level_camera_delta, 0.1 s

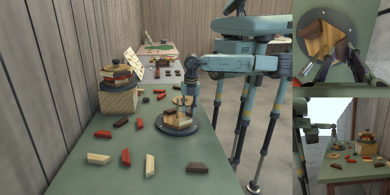R 199 446 804, 0 100 0, 100 0 -7, 29. Base. Camera 531, -2 42 91, 100 4 0

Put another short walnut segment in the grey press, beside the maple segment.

R500509500500500500492 B500500500
